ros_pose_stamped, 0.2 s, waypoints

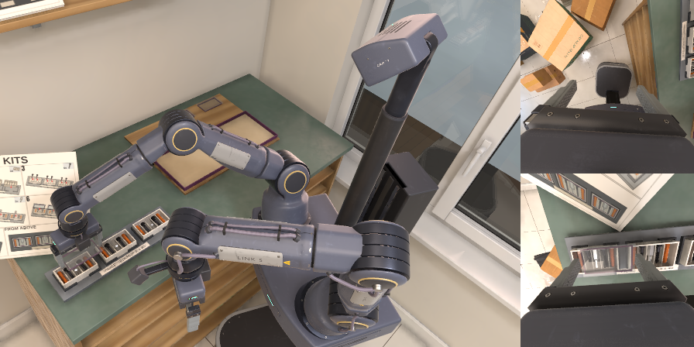R 639 -220 82, 4 -9 -100, -91 -42 0, 100. L 429 118 318, 0 0 -100, 0 -100 0, 110. Base. Camera 535 535 1135, -33 -62 -71, -93 34 13
right_pose: {position: {x: 0.6394, y: -0.2199, z: 0.0820}, orientation: {x: 0.841, y: -0.539, z: 0.039, w: 0.028}}
right_gripper: {position: 0.0998}
left_pose: {position: {x: 0.4295, y: 0.1185, z: 0.3184}, orientation: {x: -1.000, y: 0.000, z: 0.001, w: 0.000}}
left_gripper: {position: 0.1100}
base: {forward: 0.0000, left: 0.0000, turn_left: 0.000}

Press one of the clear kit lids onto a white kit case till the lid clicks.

right_pose: {position: {x: 0.6571, y: -0.2008, z: 0.0720}, orientation: {x: 0.841, y: -0.539, z: 0.044, w: 0.026}}
right_gripper: {position: 0.0902}
left_pose: {position: {x: 0.4296, y: 0.1180, z: 0.3183}, orientation: {x: -1.000, y: 0.000, z: 0.000, w: 0.000}}
base: {forward: -0.0001, left: -0.0002, turn_left: 0.001}
